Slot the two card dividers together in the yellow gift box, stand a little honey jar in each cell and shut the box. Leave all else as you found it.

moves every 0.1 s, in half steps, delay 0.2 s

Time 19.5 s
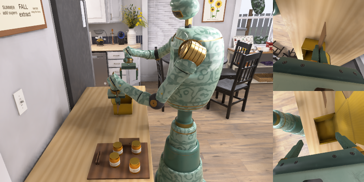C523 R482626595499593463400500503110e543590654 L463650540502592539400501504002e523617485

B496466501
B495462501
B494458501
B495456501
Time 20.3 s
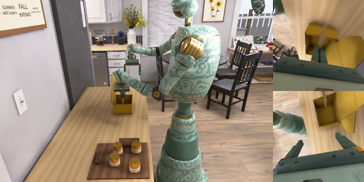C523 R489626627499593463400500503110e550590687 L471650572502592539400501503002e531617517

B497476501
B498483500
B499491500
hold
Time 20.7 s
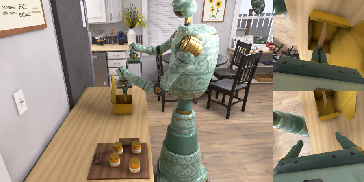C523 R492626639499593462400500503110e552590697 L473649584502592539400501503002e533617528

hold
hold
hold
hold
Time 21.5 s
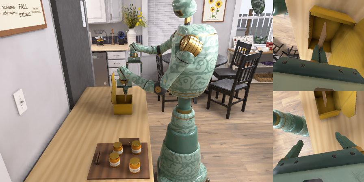C523 R492626640499593463400500503110e552590698 L474650585502592539400501503002e534617528

R464540452496500500500 L471538514498498501500
R455550440494500501479 L478550510498498501500
R454554434494498501500 L489556504
R453554433494498501480 L498560501
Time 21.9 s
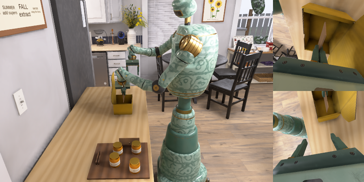C523 R486633632499592460400500502066e546597689 L469656587502593537400501503002e530614531

R452556431492500502500 L502560499
R453558433492502502487 L502558499
R460562438495500503500 L502546499
R469568442497500502500 L502534499
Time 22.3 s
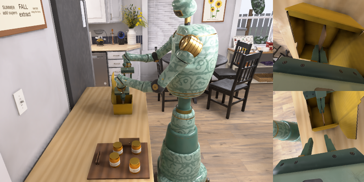C523 R477643619500590455400501501039e540602677 L468668588502593537400501503002e530614532

R481574451 L503526501
R493576458 L500520500498500501500
R499568466 L500510500
R499556473
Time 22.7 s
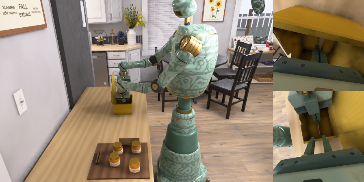C523 R470658606500588453400501501026e536606662 L468676588502593537400501503002e530614532

R498542480
R498532485
R500518491
hold
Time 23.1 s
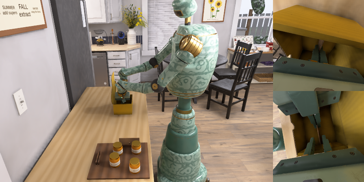C523 R469671600500588453400500501026e535608653 L468676588501593537400501503003e530614532

hold
hold
hold
R498500501500500500474
hold
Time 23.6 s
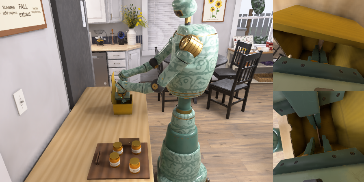C523 R469673599499588453400500501026e535609651 L468676588501593537400500503002e529614532

hold
hold
hold
L499508498
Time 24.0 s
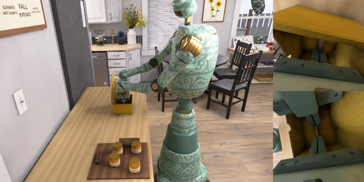C523 R469673599498588453400500502002e535609651 L468676588501593537400500503003e530614532

hold
hold
L499508498498498501520
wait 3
L502486499
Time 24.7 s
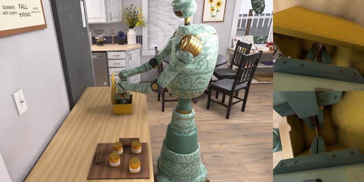C523 R469673599499588453400500501002e535609652 L468678588501593537400500502023e530614532

L502462499
L503440498498506501500
L511424496494516506500
R500500500500502500500 L519424485490526510500
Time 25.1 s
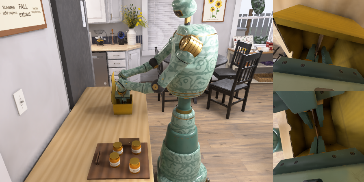C523 R469673599499588453400500501002e535609651 L468670587501593536400499504023e530615531

R498500501499504503500 L521436468486530512500
R497500499499504503500 L520456445486532512500
L519476423486532512500
L517490408486532512500e519516441
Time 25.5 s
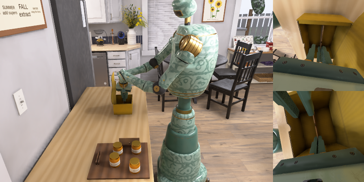C523 R469673599497588453400499503002e536609652 L472656581499596528403491525023e532617526

R500500500 L517498401485532513500e525514435
L516500399485532513500e526508428
L516500399486534512500e526502423
L515500397486534512503e529500422
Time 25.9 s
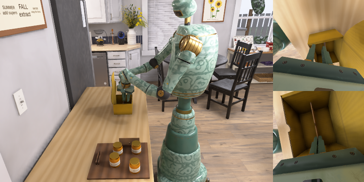C523 R469673599497588453400499504002e536609652 L476655560494598518413486548023e538620511

L514500398485532513500
L515500400485530513500
L516500402486532512500
L516500402487532514500e545484424
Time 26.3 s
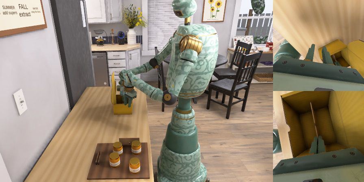C523 R469673599497588453400499504002e536609652 L479655538487599510429484569026e545619494

L515498400487530514500e548480427
L515498400485530513500e549472429
L514498403485532513500e552466429
L514498403487532514500e555462430
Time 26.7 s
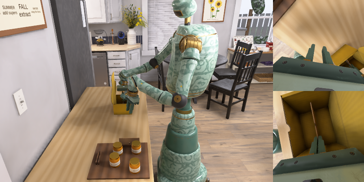C523 R469673599497588453400499504002e536609652 L482655516479598504450486585026e555614477

L514498403487532514500e557456434
L514498403486530515503e555450439
L514498403486530515500e556446445
L515498404486530512500e554446453
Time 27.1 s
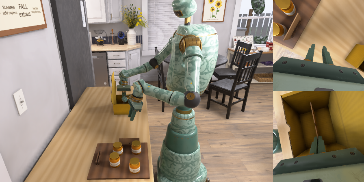C523 R469673599497588453400499504002e536609652 L485654494469595501473491596029e567604462

L514496407486530512500e552448462
L511498422488526511500e543458471
L509500442492518509500e531472482
L504498466494512506500e518486492
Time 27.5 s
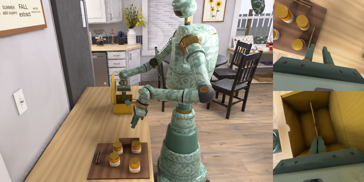C523 R469673599497588453400499504002e536609652 L488654475460592500496498600029e578593453

L501498486
hold
hold
hold
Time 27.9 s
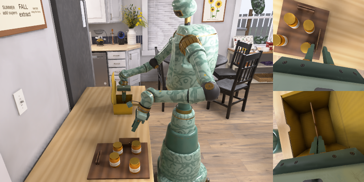C523 R469673599497588453400499504002e536609652 L488654470458591500501501600029e581591452

hold
hold
hold
L501500502
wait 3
L502518499500500500492
L503540496503502501486
L503554496
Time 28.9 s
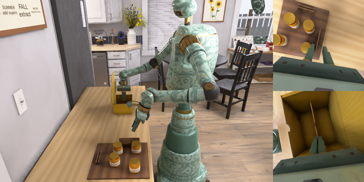C523 R469673599497588453400499504002e536609652 L488654470458591499501501600029e581592453

L501558497
L502550499e501530522
L503540501e502526520
L501532502501500502500e502520515
